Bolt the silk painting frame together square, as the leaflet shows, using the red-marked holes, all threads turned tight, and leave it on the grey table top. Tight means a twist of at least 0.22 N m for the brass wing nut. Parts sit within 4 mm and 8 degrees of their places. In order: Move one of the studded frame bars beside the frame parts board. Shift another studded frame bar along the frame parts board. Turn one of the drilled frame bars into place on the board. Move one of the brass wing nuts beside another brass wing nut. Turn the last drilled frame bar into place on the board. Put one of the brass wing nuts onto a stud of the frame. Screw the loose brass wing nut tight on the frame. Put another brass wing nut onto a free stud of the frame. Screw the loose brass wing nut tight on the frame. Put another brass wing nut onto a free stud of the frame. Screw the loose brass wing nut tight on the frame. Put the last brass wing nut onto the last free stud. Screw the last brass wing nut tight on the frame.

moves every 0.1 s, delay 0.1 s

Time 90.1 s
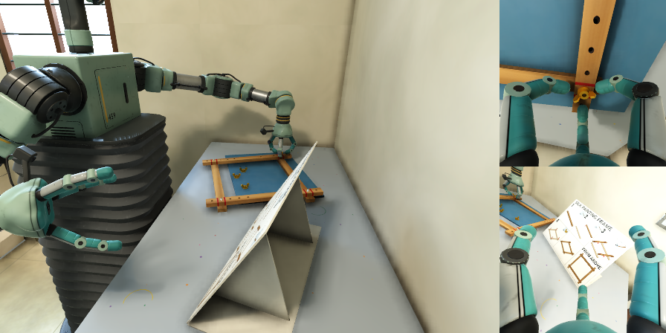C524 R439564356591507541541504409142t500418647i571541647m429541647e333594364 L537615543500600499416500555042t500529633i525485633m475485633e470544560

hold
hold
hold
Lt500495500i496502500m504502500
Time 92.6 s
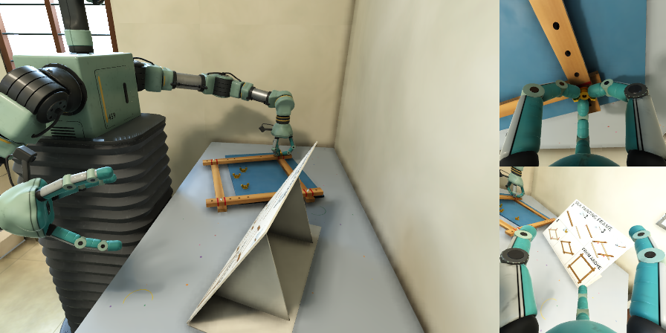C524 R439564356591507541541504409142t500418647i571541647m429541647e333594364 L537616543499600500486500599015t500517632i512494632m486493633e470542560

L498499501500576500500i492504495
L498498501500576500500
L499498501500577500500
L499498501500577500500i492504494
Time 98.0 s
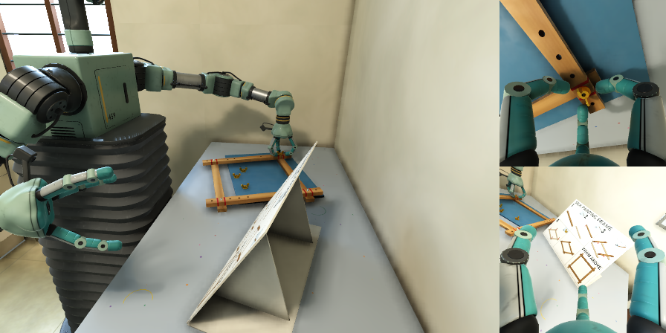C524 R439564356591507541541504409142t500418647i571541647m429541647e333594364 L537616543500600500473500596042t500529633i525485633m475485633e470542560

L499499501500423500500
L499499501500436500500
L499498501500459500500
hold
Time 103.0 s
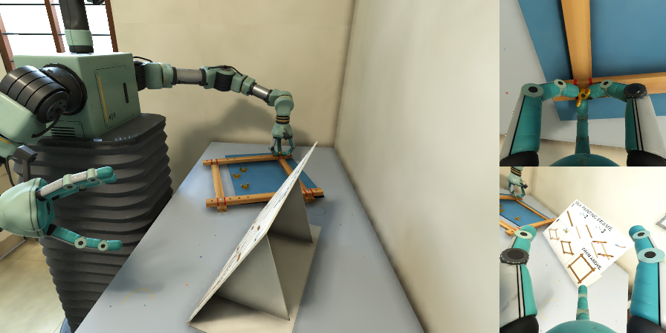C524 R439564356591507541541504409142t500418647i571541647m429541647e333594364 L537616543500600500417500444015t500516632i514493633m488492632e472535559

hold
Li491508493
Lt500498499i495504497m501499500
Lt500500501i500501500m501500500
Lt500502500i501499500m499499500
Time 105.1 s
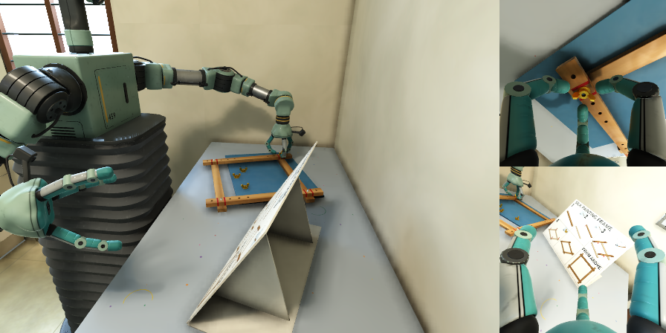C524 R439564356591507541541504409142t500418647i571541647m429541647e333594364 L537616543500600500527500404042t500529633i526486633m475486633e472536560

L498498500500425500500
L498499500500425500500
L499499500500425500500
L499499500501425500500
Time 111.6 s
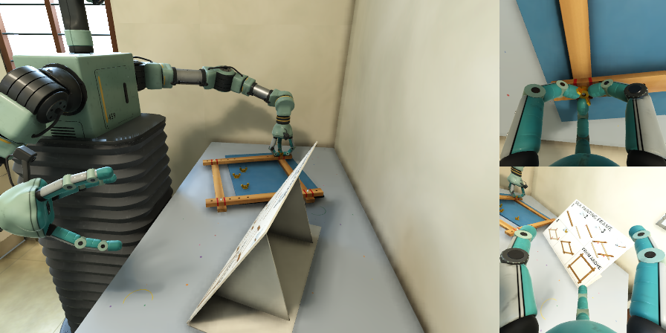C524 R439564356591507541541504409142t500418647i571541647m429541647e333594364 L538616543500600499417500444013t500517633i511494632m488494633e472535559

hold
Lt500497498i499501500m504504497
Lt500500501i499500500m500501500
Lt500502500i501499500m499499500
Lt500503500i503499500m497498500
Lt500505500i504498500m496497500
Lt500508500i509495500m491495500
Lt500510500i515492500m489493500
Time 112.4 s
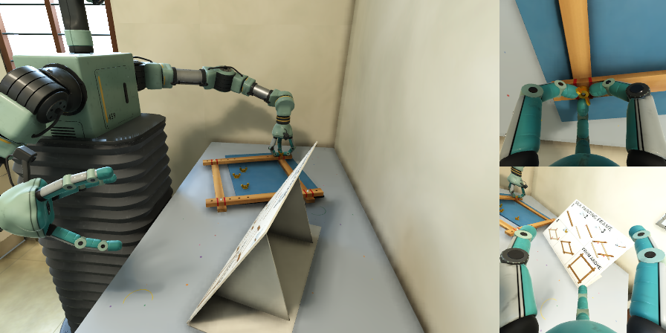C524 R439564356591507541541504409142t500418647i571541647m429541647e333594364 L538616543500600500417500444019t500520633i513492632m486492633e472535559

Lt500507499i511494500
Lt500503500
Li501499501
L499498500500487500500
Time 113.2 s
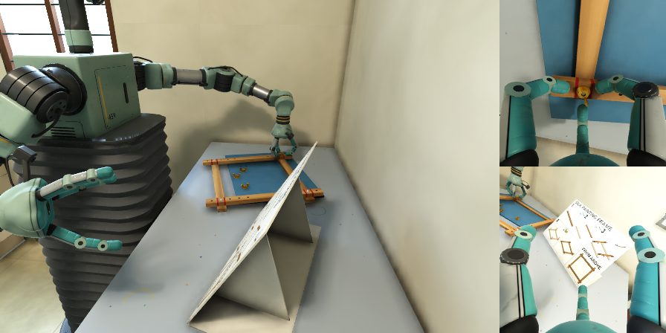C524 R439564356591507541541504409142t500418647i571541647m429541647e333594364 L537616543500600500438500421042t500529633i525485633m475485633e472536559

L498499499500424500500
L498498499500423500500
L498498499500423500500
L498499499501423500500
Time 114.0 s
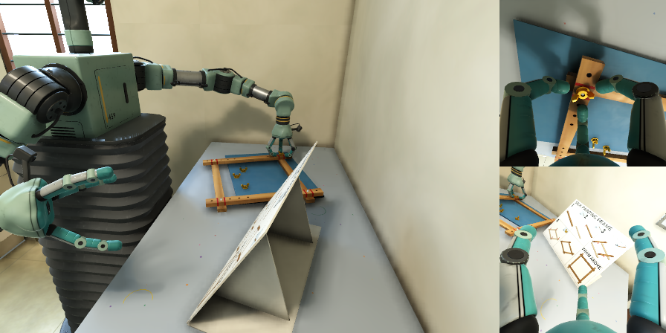C524 R439564356591507541541504409142t500418647i571541647m429541647e333594364 L537616542500600500588500452042t500529633i525485633m475485633e472538559

L499498500500424500500
L499499500500424500500
L500499500500423500500
L500499499500423500500
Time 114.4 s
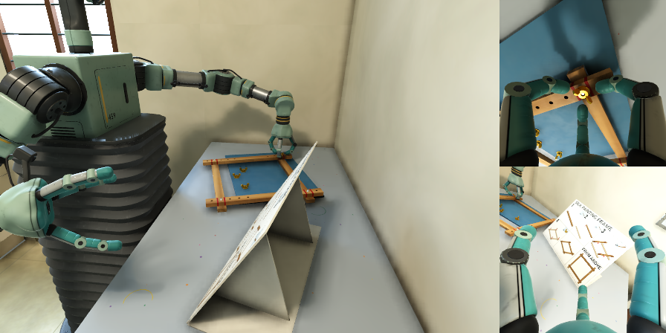C524 R439564356591507541541504409142t500418647i571541647m429541647e333594364 L537616542500600500593500536042t500529633i525485633m475485633e471539560

L500498500500423500500
L499498500500424500500
L499499500500423500500
L499499500500423500500
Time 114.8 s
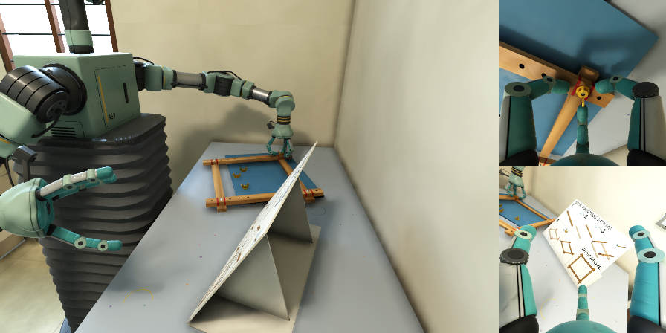C524 R439564356591507541541504409142t500418647i571541647m429541647e333594364 L538616542500600500532500595042t500529633i525485633m475485633e471541559

L500499500500423500500
L500499500500424500500
L499499501500424500500
L499498501500436500500
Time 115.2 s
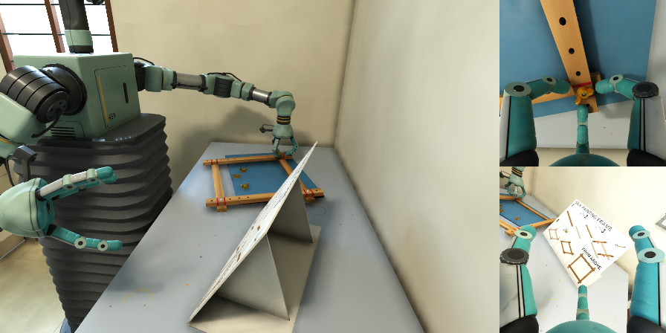C524 R439564356591507541541504409142t500418647i571541647m429541647e333594364 L538616542499600500448500585042t500529633i525485633m475485633e471543559

L499498501500459500500
hold
hold
hold
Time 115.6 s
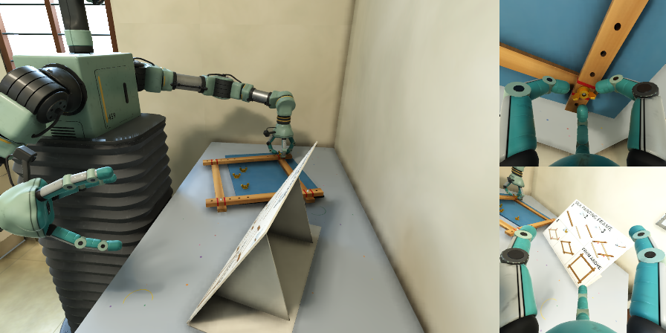C524 R439564356591507541541504409142t500418647i571541647m429541647e333594364 L538616542500600500410500544042t500529633i525485633m475485633e471544559

hold
Lt500494500i496503500m504503500
Li495503500m505503500
Lt500494499
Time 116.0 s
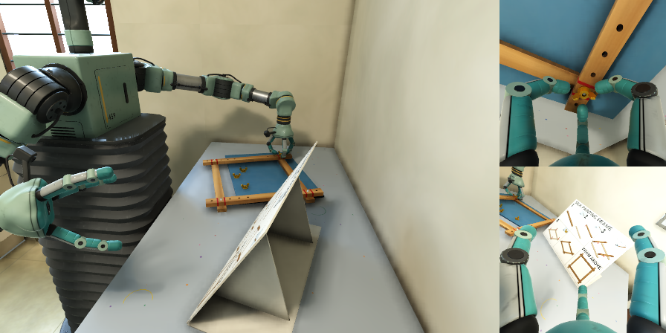C524 R439564356591507541541504409142t500418647i571541647m429541647e333594364 L538616542499600500410500543038t500526633i524486633m477486633e471544559

Lt500496499i495503499m505503499
Li495503500m505503500
Lt500498500m505503500
Lt500497500i496503500m504503500
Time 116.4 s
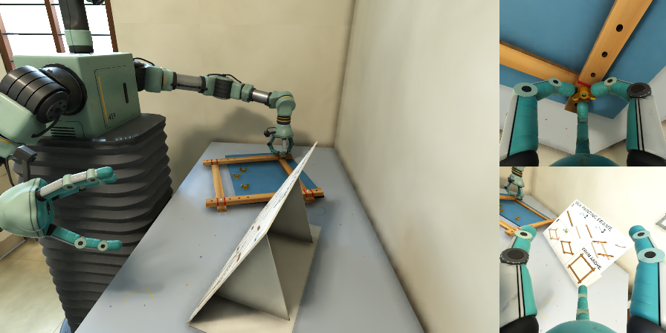C524 R439564356591507541541504409142t500418647i571541647m429541647e333594364 L538616542499600500410500543026t500522632i518490633m482490633e471544559

Lt500502500i495503500m505503500
Li495503500m505503500
Li495503500m505503500
Li500500499m502501499
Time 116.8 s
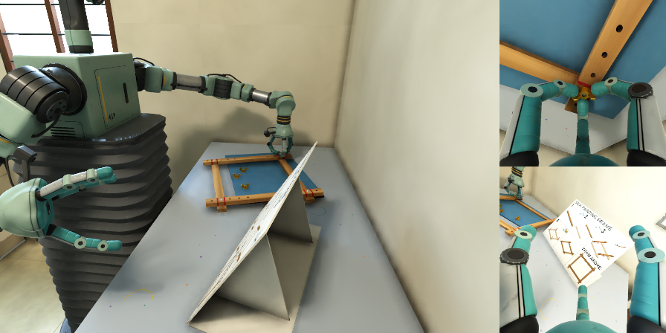C524 R439564356591507541541504409142t500418647i571541647m429541647e333594364 L538616542500600500410500543019t500523632i514493634m487493634e471544559

Lt500493497i492504494m508504494
Lt500487493i485508487m515508487
Lt500484491i479511483m520511482
L498498500500503500500i482508485
L498498500500521500500
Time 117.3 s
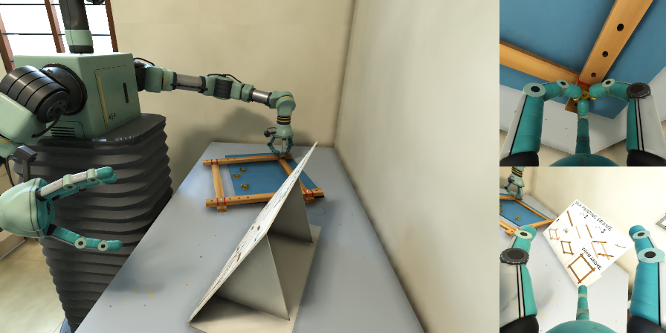C524 R439564356591507541541504409142t500418647i571541647m429541647e333594364 L538616542500600500410500543014t500518631i511496631m487494633e471544559

L498498500500542500500
L498498500499557500500
L498498500499564500500
L498498500500566501500
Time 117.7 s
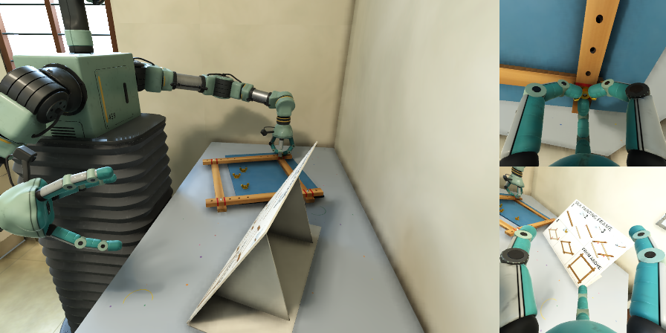C524 R439564356591507541541504409142t500418647i571541647m429541647e333594364 L538616542500600500431500573013t500518631i511497631m487494633e471543559

L498498500500567501500
L498498500500567501500
L498498500500567500500
L498498501500567500500
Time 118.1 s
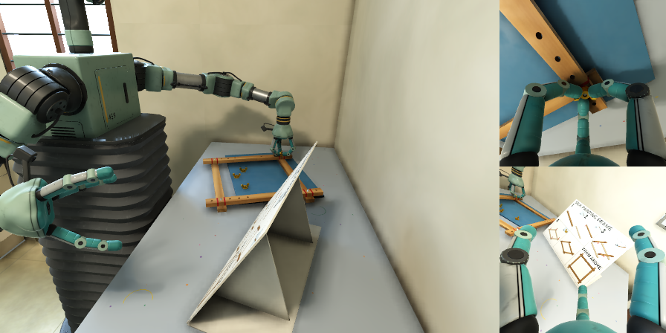C524 R439564356591507541541504409142t500418647i571541647m429541647e333594364 L538616542500600500500500600013t500518631i511497631m487494633e471542559

L498498501500567500500
L497498501501567501500
L498498501501567500500
L498498501501567500500
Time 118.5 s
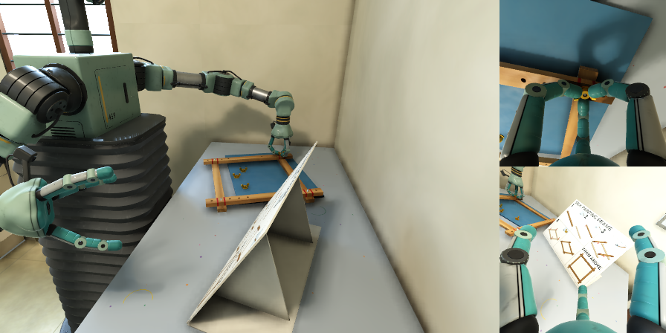C524 R439564356591507541541504409142t500418647i571541647m429541647e333594364 L537616542500600500569500573013t500518631i511497631m487494633e471540560

L498498501501566500500
L498498501501560500500
L499499501501551500500
L499499501501539500500
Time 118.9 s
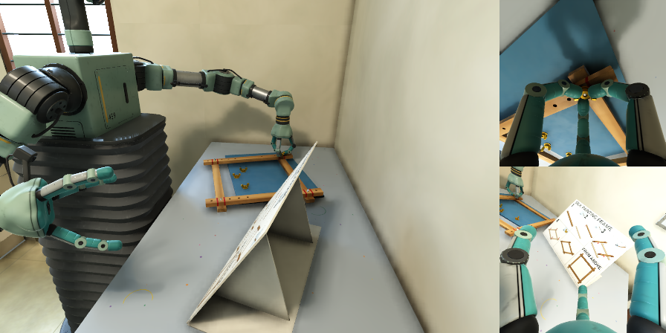C524 R439564356591507541541504409142t500418647i571541647m429541647e333594364 L537616543500600500600500507013t500517631i511497631m487494632e471539560

L499498501500527500500
L499498500500516500500
hold
hold
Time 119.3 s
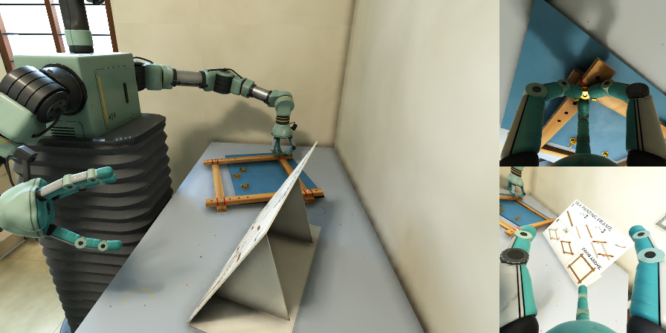C524 R439564356591507541541504409142t500418647i571541647m429541647e333594364 L537616543500600500596500470013t500517631i511497631m487494633e471538560

L499498500501501499500
hold
hold
hold
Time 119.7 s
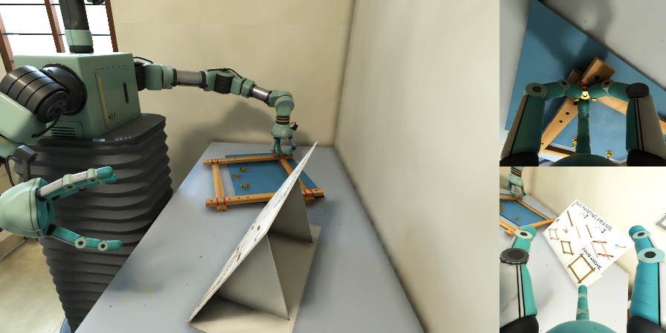C524 R439564356591507541541504409142t500418647i571541647m429541647e333594364 L537616543500600500595500468012t500517631i511497631m487494632e471538560

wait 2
L499499501500506500500
L499499501500512500500
L499499502500516500500
L499498502501517499500
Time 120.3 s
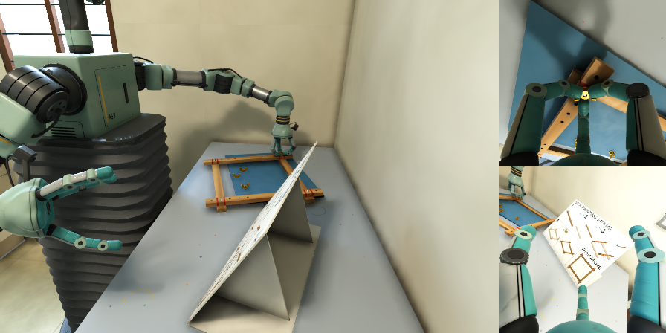C524 R439564356591507541541504409142t500418647i571541647m429541647e333594364 L537616543499600500593500463012t500517631i511497631m487494633e471538560

L499498502501512499500
L499498501
hold
hold
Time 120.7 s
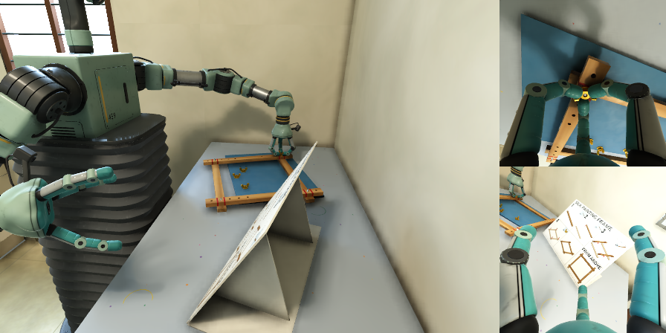C524 R439564356591507541541504409142t500418647i571541647m429541647e333594364 L537616543500600500586500450012t500517631i511497631m487494632e471538560

hold
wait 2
L499498500500506499500
L499498501500512499500
L499498501500517499500
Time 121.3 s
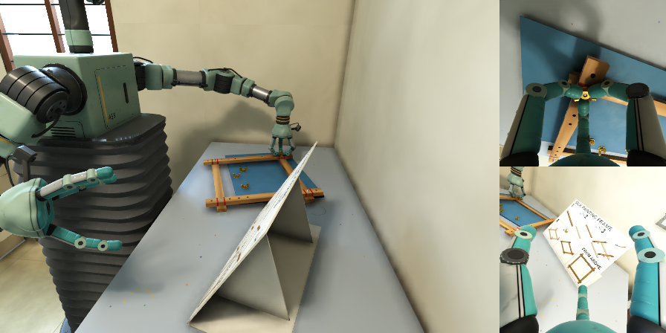C524 R439564356591507541541504409142t500418647i571541647m429541647e333594364 L537616543500600500585500447012t500517631i511497631m487494632e471538560

L499498501500517499500
L499499501500513500500
hold
hold
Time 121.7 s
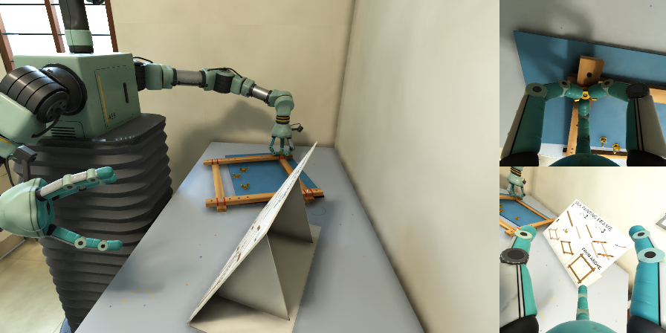C524 R439564356591507541541504409142t500418647i571541647m429541647e333594364 L537616544499600500574500433012t500517631i511497631m487494633e471537560

hold
L499498500501500499500
hold
hold
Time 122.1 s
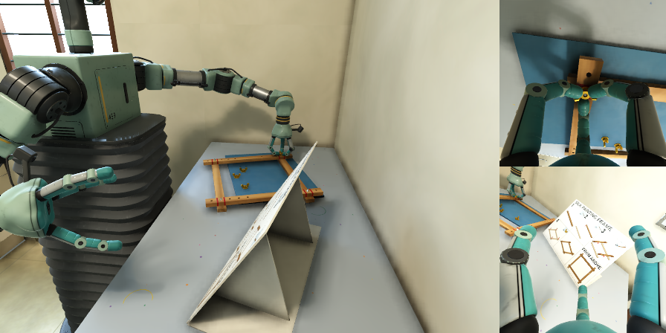C524 R439564356591507541541504409142t500418647i571541647m429541647e333594364 L537616544499600500574501432012t500517631i511497631m487494633e471537559

hold
L499498501500506499500
L499498501500512499500
L499499501500516499500
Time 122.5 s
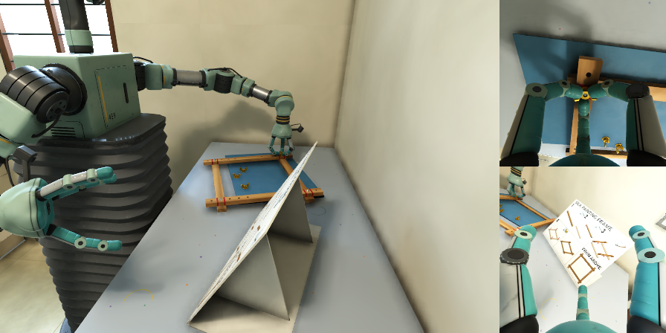C524 R439564356591507541541504409142t500418647i571541647m429541647e333594364 L537616544500600500571500430012t500517631i511497631m487494633e471537560

L499499501500517499500
L499499501500512499500
L499498501
hold
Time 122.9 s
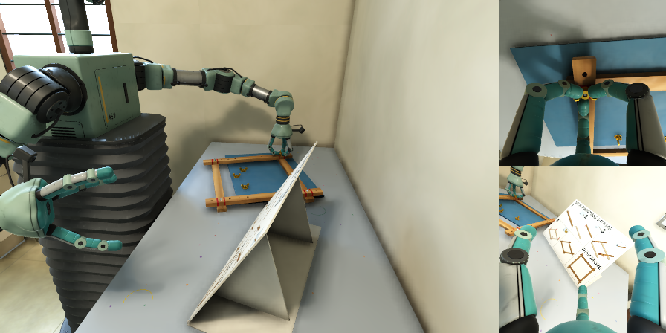C524 R439564356591507541541504409142t500418647i571541647m429541647e333594364 L537616544500600500559500419012t500517631i511497631m487494632e471537560

L499498501500501500500
hold
L499498500
hold
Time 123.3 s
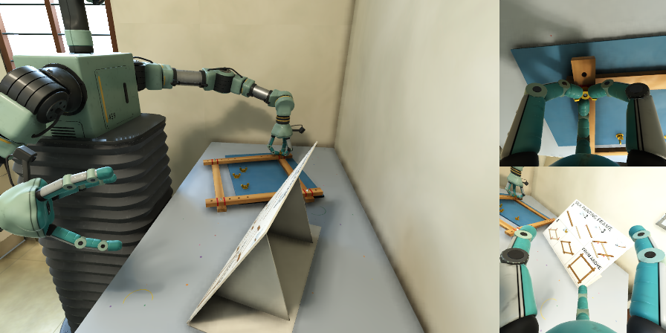C524 R439564356591507541541504409142t500418647i571541647m429541647e333594364 L537616544499600500558501419012t500517631i511497631m487494633e472537559

hold
L499499500500516499500
L500500501500531499500
L500500501500538499500
L500500501500537499500
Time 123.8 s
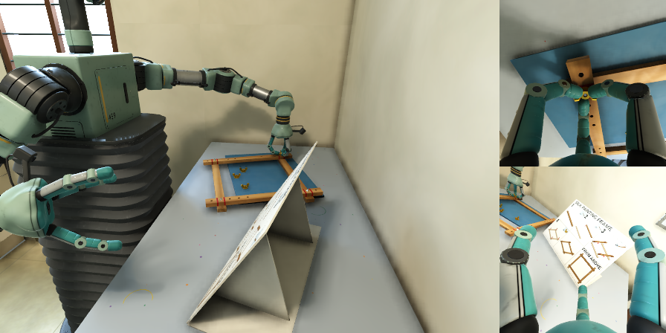C524 R439564356591507541541504409142t500418647i571541647m429541647e333594364 L537616544499600500541500409012t500517631i511497631m487494632e472537559

L500500500500535499500
L500500500500534499500
L500500500500533499500
L500500500499533499500
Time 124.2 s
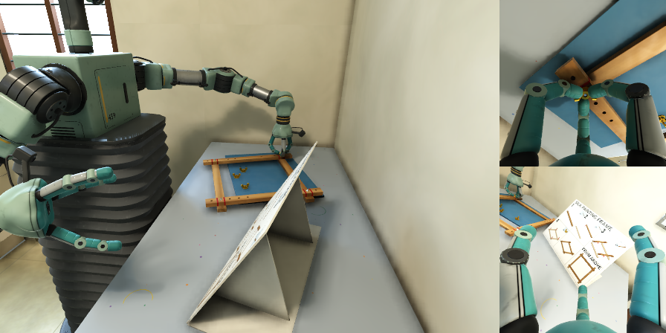C524 R439564356591507541541504409142t500418647i571541647m429541647e333594364 L538616544500600501502501400012t500517631i511497631m487494632e472537559

L500500500499533499500
L501500500499533500500
L500500500500533500500
L500500500500533499500
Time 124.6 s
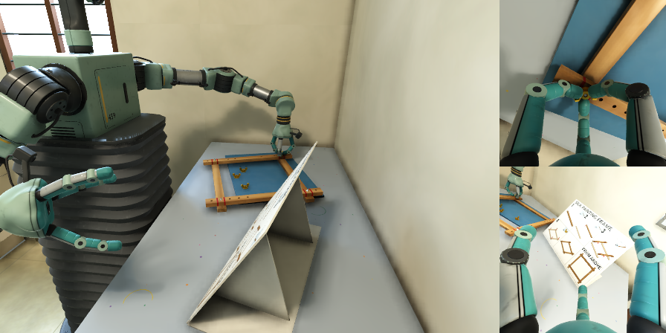C524 R438564356591507541541504409142t500418647i571541647m429541647e333594364 L538616544500600500465500406012t500518631i510497631m486495632e472536558

L500500500499533499500
L500500500499533499500
L500500500499533500500
L500500500499532500500
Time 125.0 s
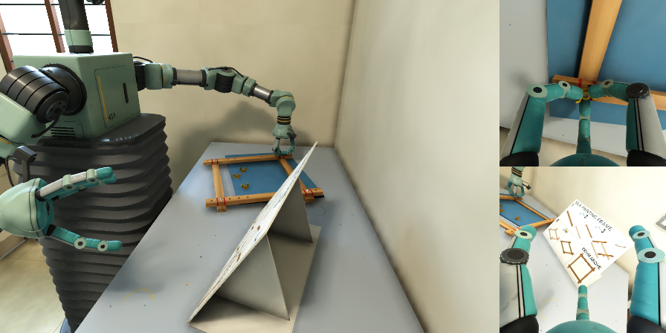C524 R439564356591507541541504409142t500418647i571541647m429541647e333594364 L539616544500600500433500425012t500518631i509496631m485495632e473536557

L499500501499527500500
L499500501499520499500
L498500501499515499500
L498499501499512499500
